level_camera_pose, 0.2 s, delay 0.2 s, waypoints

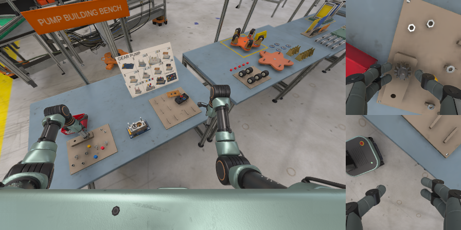R 209 655 401, 0 100 0, 31 0 95, 63, tips 0 -41 145, 12 39 147, -12 39 147. L -544 732 347, -1 100 2, 70 2 -71, 40, tips 0 29 145, 12 -28 147, -12 -28 146. Base. Head 0 56. Camera 777, 0 83 55, 100 0 0
R552664350500600500531500595063t500500500i500500500m500500500 L364683337499600502570502429040t500500500i500500500m500500500 B500500500 E500500

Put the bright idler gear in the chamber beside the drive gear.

L364684337498600502570502429039t500498500i500502500m500502500 E501500
